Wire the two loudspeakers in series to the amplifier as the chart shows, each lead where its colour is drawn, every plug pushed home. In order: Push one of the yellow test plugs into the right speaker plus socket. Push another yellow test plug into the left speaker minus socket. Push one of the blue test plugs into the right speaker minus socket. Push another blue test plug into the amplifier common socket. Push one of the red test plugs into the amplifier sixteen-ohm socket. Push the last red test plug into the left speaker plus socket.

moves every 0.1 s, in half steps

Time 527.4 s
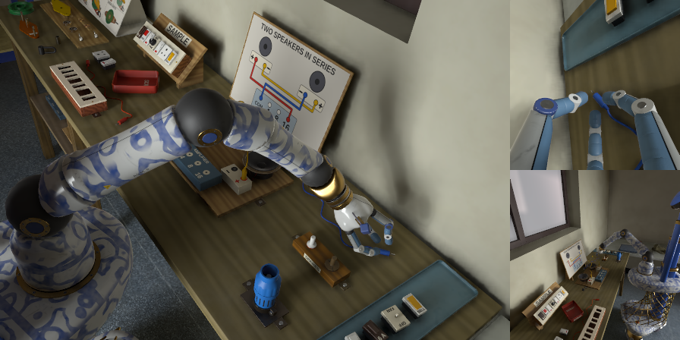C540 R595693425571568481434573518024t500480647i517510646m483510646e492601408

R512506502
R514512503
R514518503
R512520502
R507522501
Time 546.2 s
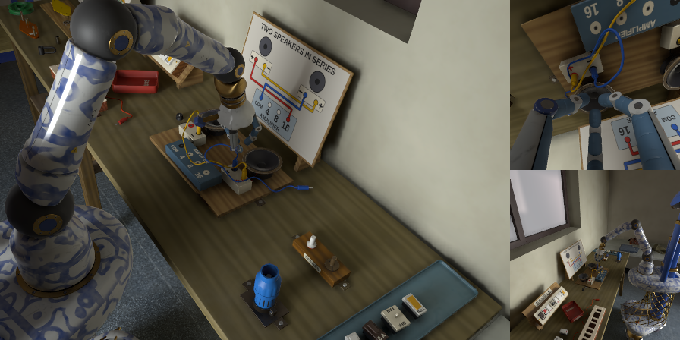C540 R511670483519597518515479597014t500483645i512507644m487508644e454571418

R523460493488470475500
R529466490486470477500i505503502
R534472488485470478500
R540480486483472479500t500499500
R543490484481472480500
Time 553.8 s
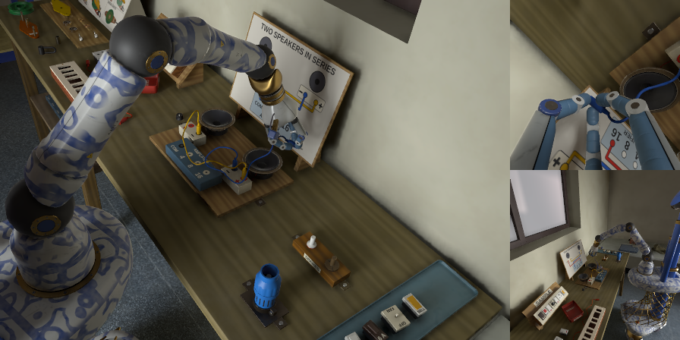C540 R544667481543590507431528566010t500485647i512503645m488503645e466579422

R436448518532514519500
R431456517532514519500
R426464520530514520500
R422472521529514523500
R420478522528514525500
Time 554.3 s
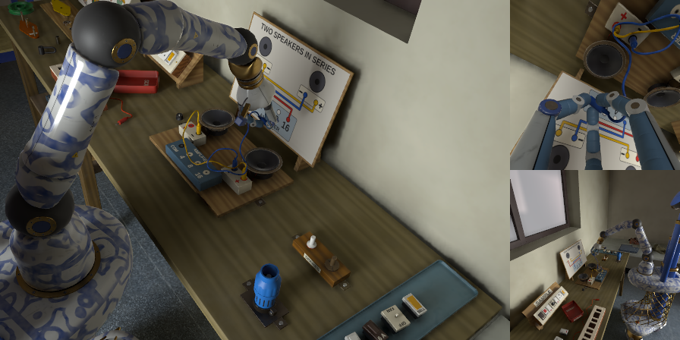C540 R523655487528591530439493579010t500485647i512503645m488503645e456570412

R420486522526514526500
R418490523526514526500
R417494523527514528500
R418500523525512529500
R420504522523512530500
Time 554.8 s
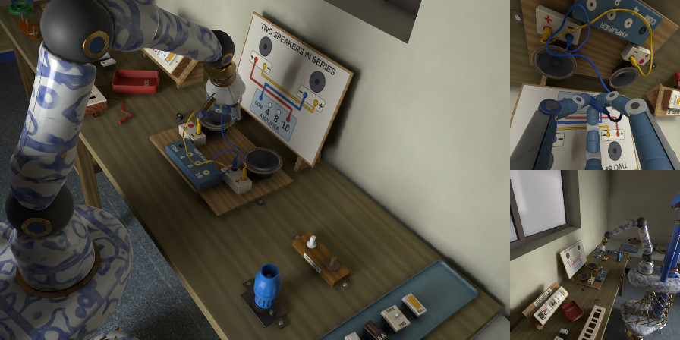C540 R501654494512587548454462581010t500485647i512503645m488503645e448566406

R418510523521512530500
R418516523522512532500e499498483
R421526524520512533500e515502483
R428536521520510533500e531508485
R432550519518510534500e557518485
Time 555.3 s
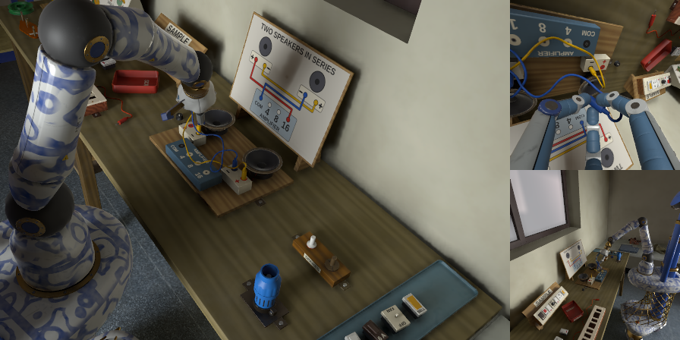C540 R480660500496578563477438575010t500485647i512503645m488503645e448566403

R443558515516510534500e585534480
R457566511516508534500e615554475
R469572508515508533500
R481570506511506528500
R490562502508504520500
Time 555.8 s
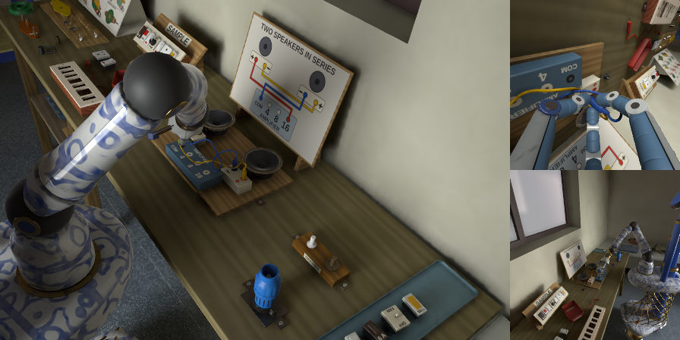C540 R471677503480567572501427568010t500485647i512503645m488503645e476581396

R494544500505502513500
R497528499
R497514499
hold
hold
hold
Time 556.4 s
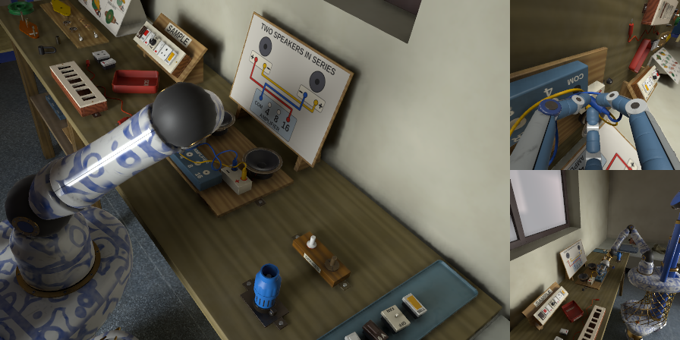C540 R470682503478565573505426567010t500485647i512503645m488503645e486591394

R501500502
R501504502
R500508500502500499500
R502508499
R502508499502500499500
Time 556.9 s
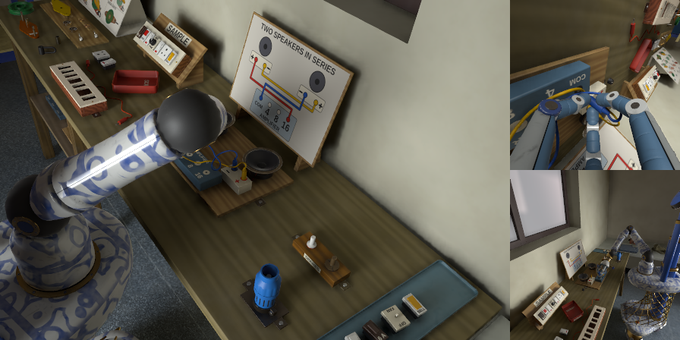C540 R470684503479564574504425566010t500485647i512503645m488503645e488593393

R501508502
R499508503502500499500
R500508500
R499510498
R500510500
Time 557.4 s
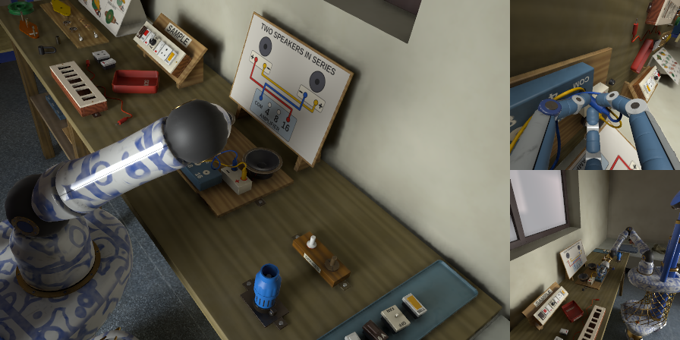C540 R470686504479563574504424565010t500485647i512503645m488503645e491597393

R500510500
R500508500
R500508500497500499500
R500508500493500499500
R498510501486500497500
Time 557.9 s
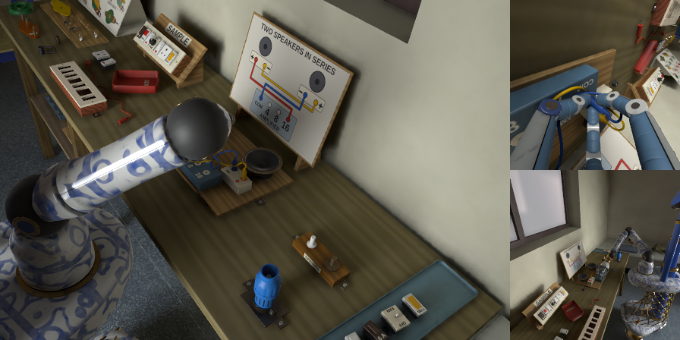C540 R470689503479566572503427568010t500485647i511504645m489504645e491597394

R500510500481500495500
R498506501482500494500t500499500m512497494
R498504501490500497500
R500504500m512496493
Rm512495493
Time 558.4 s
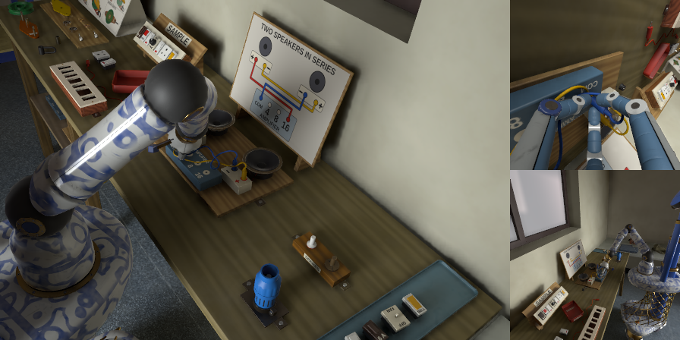C540 R470689503481573566502433574009t500486646i511504645m489505645e482587404

Ri488498494
R500502500t500493500i508508502m492506502
R500500500t500492501i509509503m491507503
R498498501491500499500t500491501i509509503m490507503
R497496503479500496500t500491502i508508503m496503501
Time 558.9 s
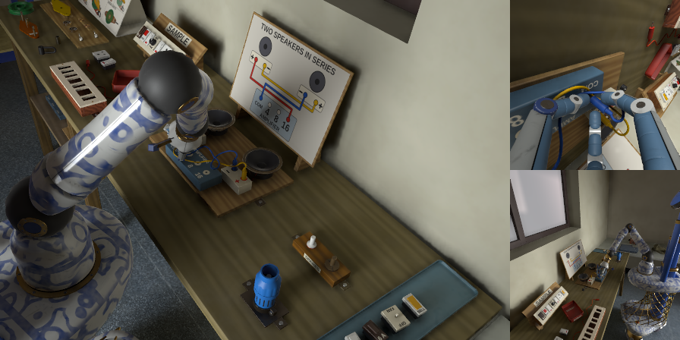C540 R470689503481575563501436577025t500482645i518510646m480512647e480585406

R495490509470500491500t500491502i507507502m500500499
R496484510465500488500m502499499
R497480510462500487500t500499500i497497498m505497498
R497480510461500488500t500510497i488491495m511493495
R499484507461500488500t500518493i480487489m519489490
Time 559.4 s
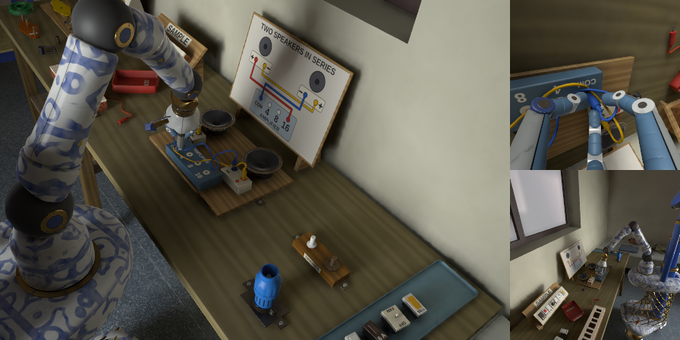C540 R470685505489592537496463593016t500482645i514508644m488507644e451573427

R499486507463500489500t500520491i477486486m521488486
R500490504472500490500t500493504i508505505m491505505
R499496503484500493500t500489505i512507506m487508506
R500500500t500485506i514509506m486509506
Rt500495502i507505503m495503502
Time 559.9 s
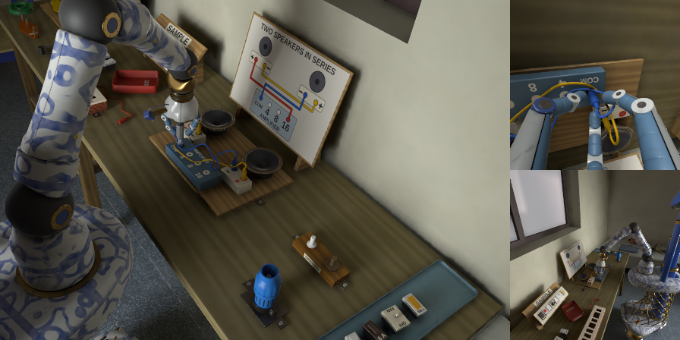C540 R470684505494598521495479598030t500477647i520511647m480512647e444574434

Rt500501500m500499500
Ri501501500
Ri500500499m502499499
hold
R498502501i499500500
Ri499500500
hold
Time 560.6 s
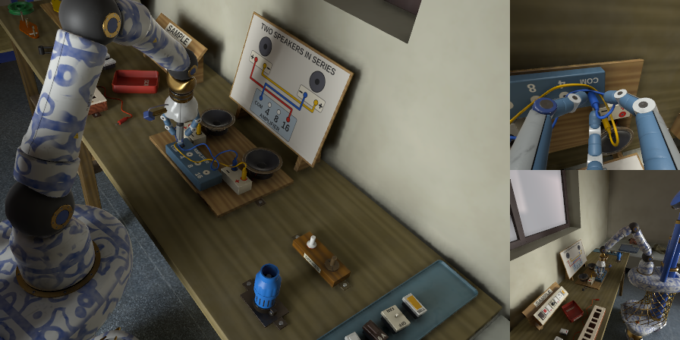C540 R469684505494598521495479598026t500479647i519511647m482510646e444574435

Ri499499500
R500498500t500504500i497498500m502499500
R503498503t500506500i495497500m504498500
R506496504t500506499i495497499m504498500
Rt500506499i495497499m504498500
Rt500505500i495497500m504498500
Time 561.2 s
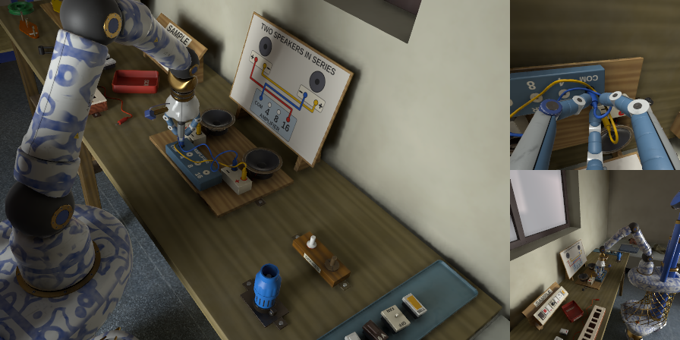C540 R470684506494598521495479598013t500487646i513507646m486508647e444574435

Rt500504500i496498500m504497500
R501500502t500499500i496498500m504497500
Ri495497500m504497500
Rm501500500
R499500498t500505498i495497497m506497497
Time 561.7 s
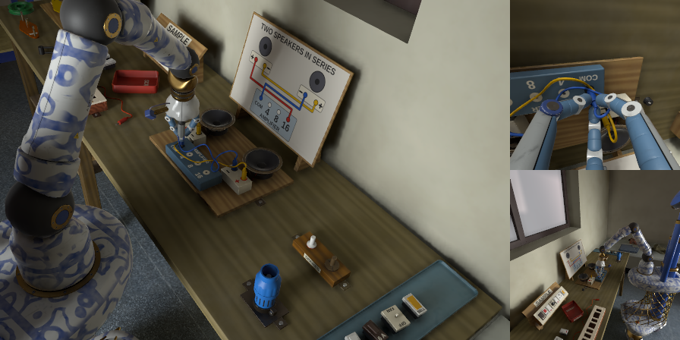C540 R470683506494598521495479598007t500486647i509504647m489505647e444574435

Rt500508497i493496495m509496495
R501506497
R501508497m508496496
R500512500
R500514500
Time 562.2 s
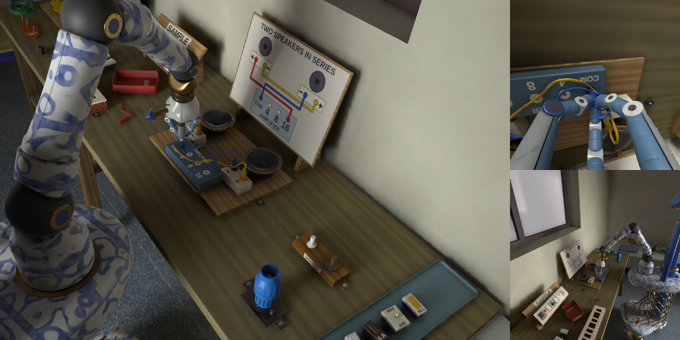C540 R470684506494598521495478597005t500489646i508505646m491506646e444574435

R500516500
R500520500
R500524500
R499528498i493496497
R500532500
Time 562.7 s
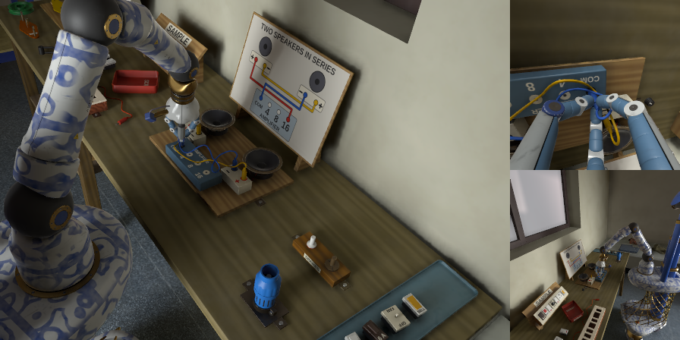C540 R470685505494597522495478597005t500490646i509505646m492507646e444574435

R498534501
R501530502
R501534502
R502502504500500500500
R502502504498500501500
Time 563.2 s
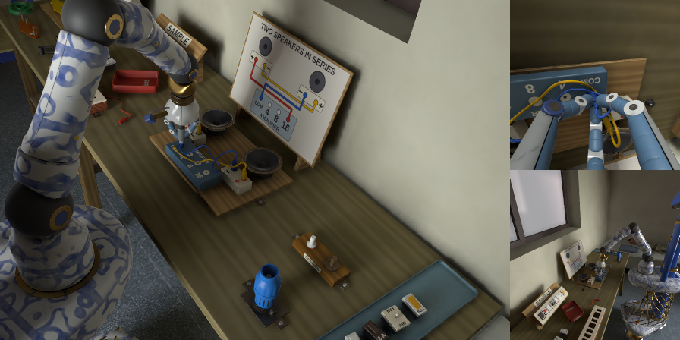C540 R470686505494597522495477597005t500488647i509504646m492506646e445575435

hold
hold
R501506502
hold
R501500502
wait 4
R500500500
hold
hold
hold
Rt500506497i493498497m505496497
Rt500501498i498500498m501499498
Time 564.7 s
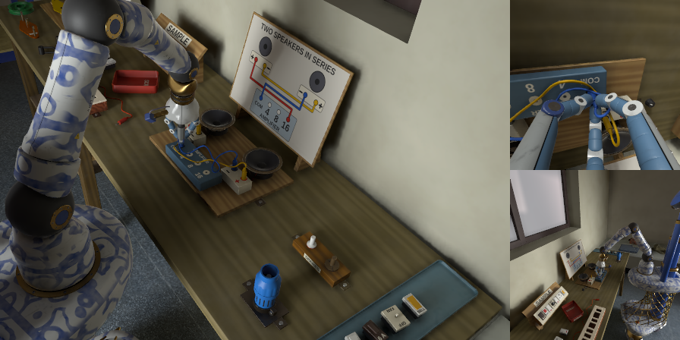C540 R470685505494597522495478597005t500488647i509504646m492506646e444574435

Rt500495500i505504500m494502500
Rt500493500i508506500m491504500
Rt500494500i508506501m491504501
Ri507505501m495503501
Rt500499500i505504501
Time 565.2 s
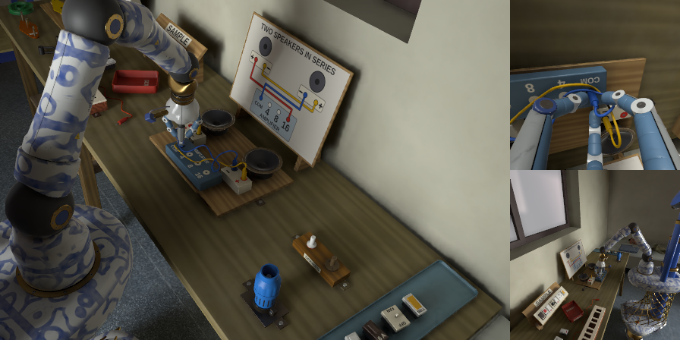C540 R470685505494597522495478597024t500480646i518510646m483510646e444574435

hold
hold
Ri500501500
R500498500
R500496500i499500500
R500486500
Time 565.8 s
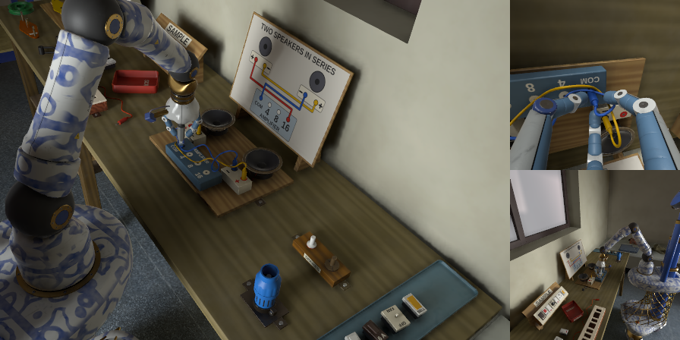C540 R470685505494597522495478597025t500480646i519512647m483510647e444574435

R500466500i499499500
R497446499498500501500i499499500
R494430496i498499500
R488418492
R479416485
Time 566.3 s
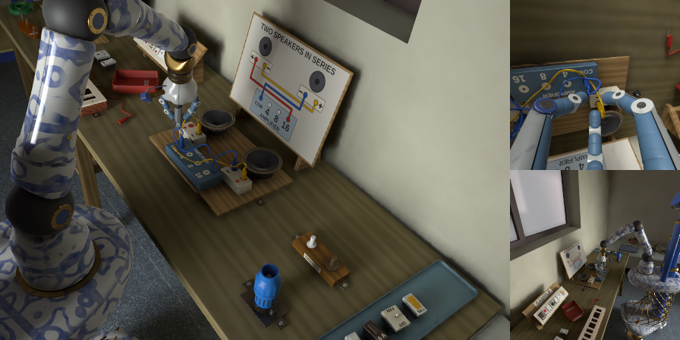C540 R468668504494598521495478598024t500480646i517510647m483510647e440570428

R472428479
R466450475
R467472477
R475486482
R485496489
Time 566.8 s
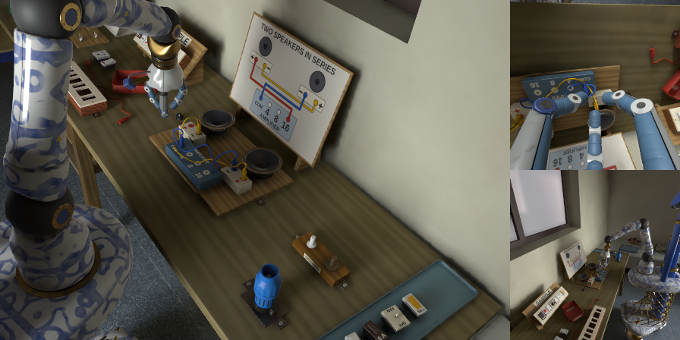C540 R461658499494598521495478598024t500480646i517510647m483510647e433565418

R494500496
hold
hold
B500501500
B501505500
B502513500
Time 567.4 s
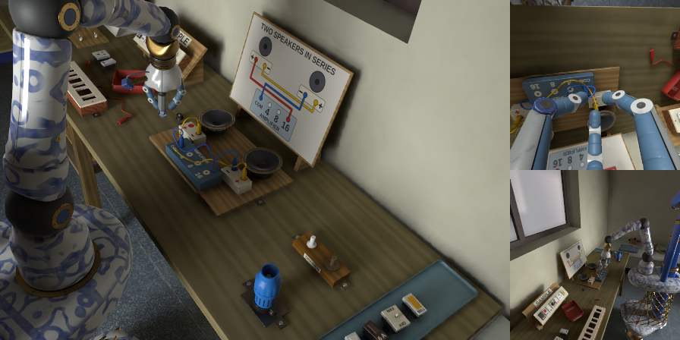C540 R460658499494598521495479598024t500480646i517510647m483510647e433565418

B503521500
B504528500
B505534500
B506541500
B507546500
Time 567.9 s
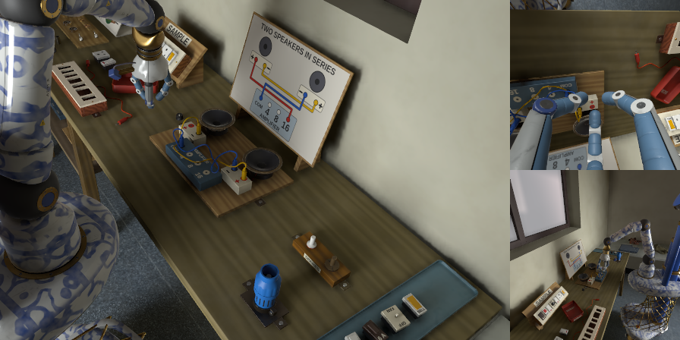C540 R449658510494598521495479598024t500480646i517510647m483510647e422565429

B508551500
B508554500
B508557500
B509559500
B509559500
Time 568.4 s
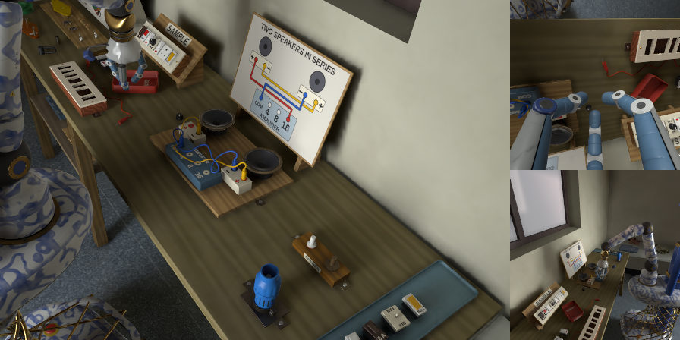C540 R428658531494598521495479598024t500480646i517510647m483510647e401565450

B509559500
B509559500
B508556500
B508553500
B507548500
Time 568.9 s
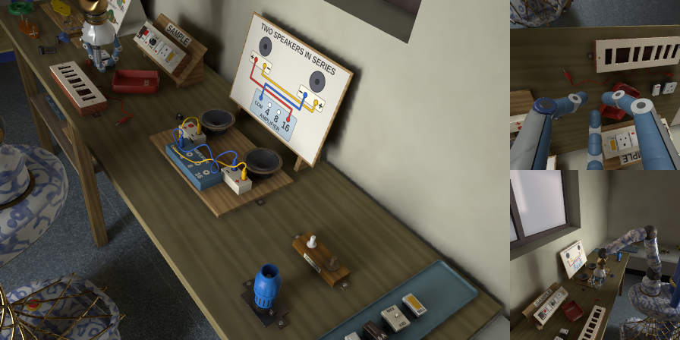C540 R407659552494598521495479598024t500480646i517510647m483510647e380565471

B507544500
B505537500
R501498497 B505531500
B504524500
B503517500
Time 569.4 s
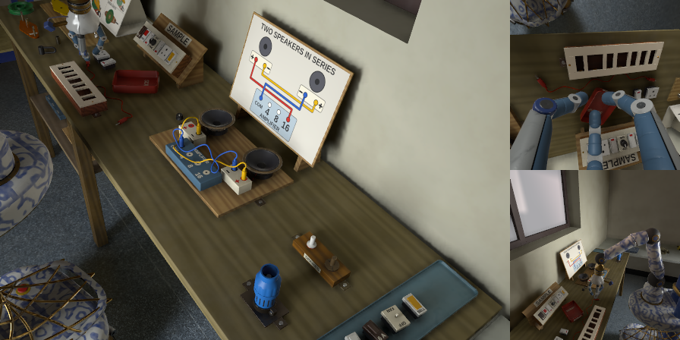C540 R394658566494598521495479598024t500480646i517510647m483510647e366565485

B501509500
hold
hold
hold
hold
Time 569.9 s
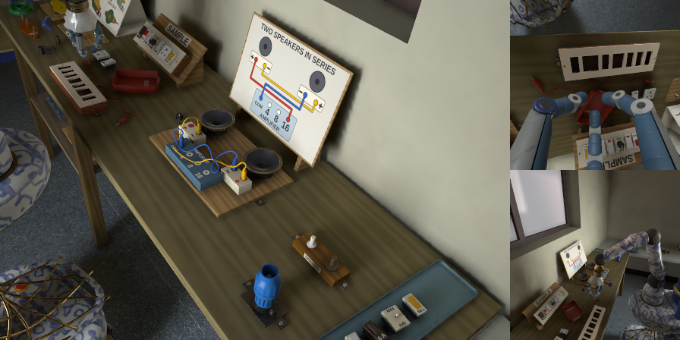C540 R392658567494598521495479598024t500480646i517510647m483510647e365565486

R507502497
R517506493498502501500
R531514487494506500500
R541522483487510499500
R546528479480514499500
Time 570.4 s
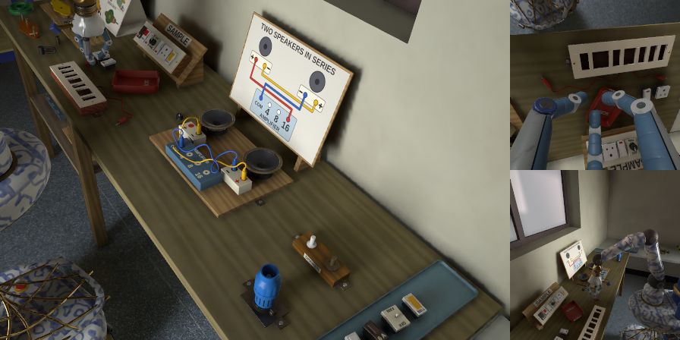C540 R399662564495599515500485599024t500480646i517510647m483510647e367566489

R547534478473516502500
R544538480469516504500
R540540481467516503500
R533538485465514504500
R529538486465514504500
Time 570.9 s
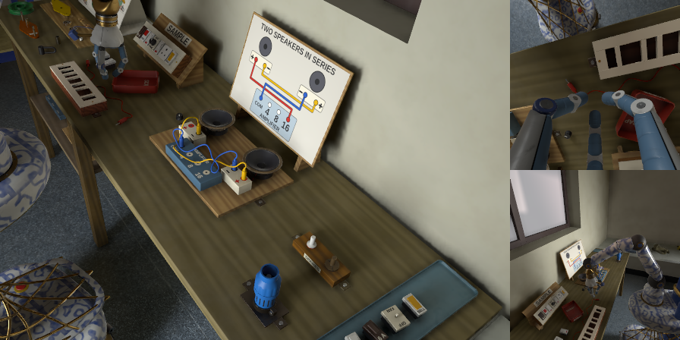C540 R409672558491599487514514598024t500480646i517510647m483510647e375574503

R525538488466512505500
R521538487464512506500
R519536488464510506500
R516536491466510505500
R513534490464510506500
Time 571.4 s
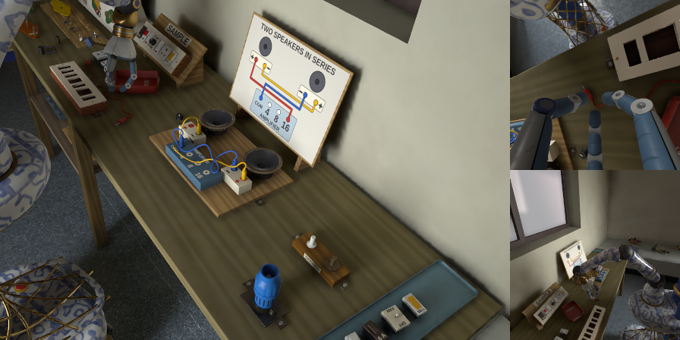C540 R414681554483589458522545586024t500480646i517510647m483510647e383589519

R513534490464508506500
R513534490464506506500
R511534491466506505500
R510534492471506503500
R509534490477506503500
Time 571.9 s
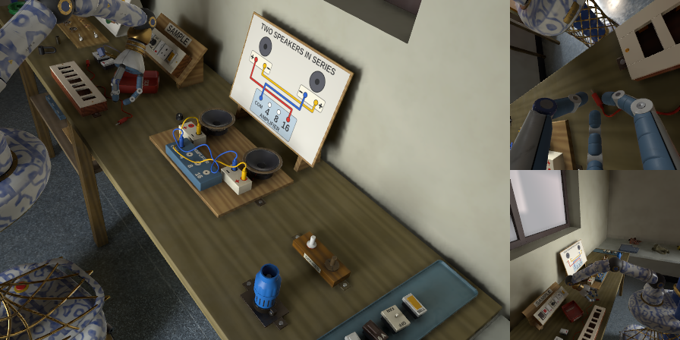C540 R417689552476572435524570568024t500480646i517510647m483510647e389609531

R507528491486502502500
R506522493494500500500
R501512497498500501500
hold
R500500500
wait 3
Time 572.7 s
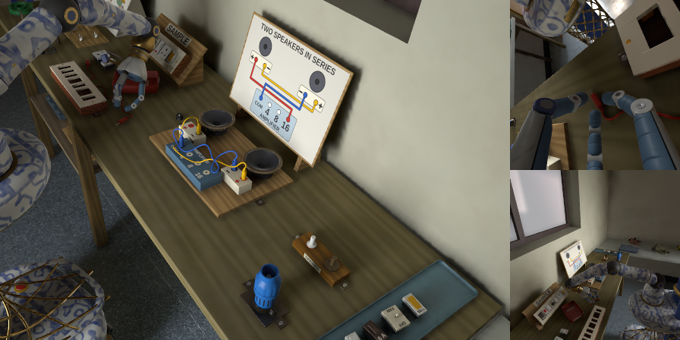C540 R418693550475568431524573564024t500480646i517510647m483510647e391616533

R501500497
R501500493502500499500
R502502488503500497500
R503504486505500496500
R504508483
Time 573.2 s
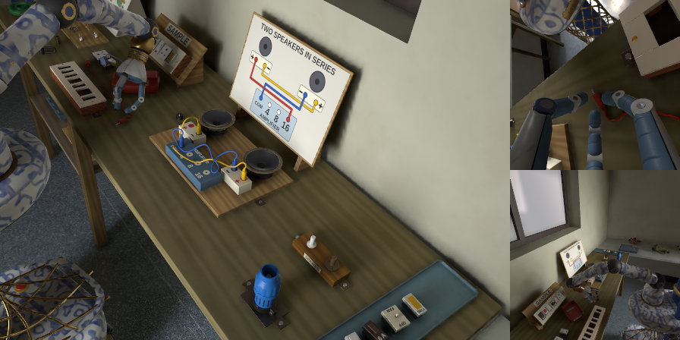C540 R418694548476570433525571566024t500480646i517510647m483510647e391613532

R505512481
R505518485
R504522488498500501500
R503522492497500503500
R503518497497500503500
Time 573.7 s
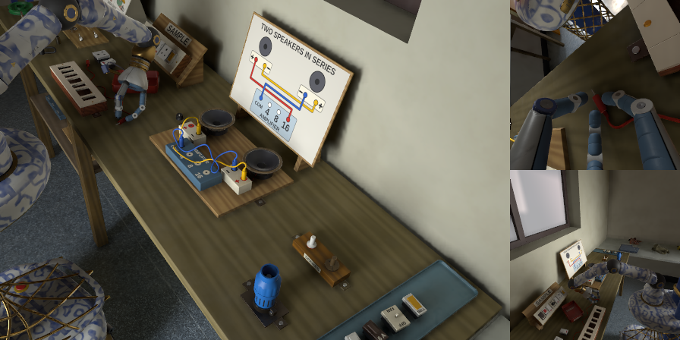C540 R419699545475569432524572565024t500480646i517510647m483510647e392614532

R499514498
R500508500498500501500
R500504500
Ri501500500
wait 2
Ri501502501m500502501
R499504498m500503501
hold
